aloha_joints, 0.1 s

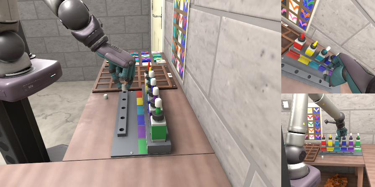R joints 1 20 -10 108 47 25 -63, 556 -24 116, 0 0 -100, 97 25 0, 4, tips 15 32 124, 16 58 126, 7 45 63, -10 42 57, -22 41 51. Torso joints 595. Base. Camera 797 -510 370, -32 82 -47, 94 34 -4
[0.019, 0.341, -0.181, 1.886, 0.815, 0.435, -1.096, 0.04, 0.015, 0.032, 0.124, 0.016, 0.058, 0.126, 0.007, 0.045, 0.063, -0.010, 0.042, 0.057, -0.022, 0.041, 0.051, 0.595, 0.000, 0.000, 0.000]

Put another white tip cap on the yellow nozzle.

[-0.191, 0.327, -0.275, 1.799, 0.617, 0.468, -0.775, 0.01, 0.017, 0.044, 0.121, 0.018, 0.046, 0.122, 0.007, 0.045, 0.063, -0.010, 0.044, 0.056, -0.021, 0.041, 0.051, 0.595, 0.000, 0.000, 0.000]
